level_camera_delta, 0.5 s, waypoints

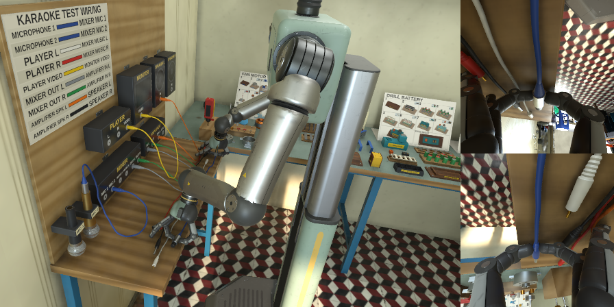R 1 817 1468, -9 91 41, -100 -10 0, 7, tips 0 -15 129, 23 95 136, 0 10 131, -23 86 142. L -112 819 840, -23 91 -36, 93 10 -35, 12, tips 0 18 127, 23 -97 134, 0 -11 129, -23 -80 144. Base. Camera 821, 4 48 88, 100 -9 0

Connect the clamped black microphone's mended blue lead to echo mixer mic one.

R502492500501500497493t500520486i500494504m500472478r500493502 L501493499498500497488t500483492i500508505m500525483r500501501 B500500500
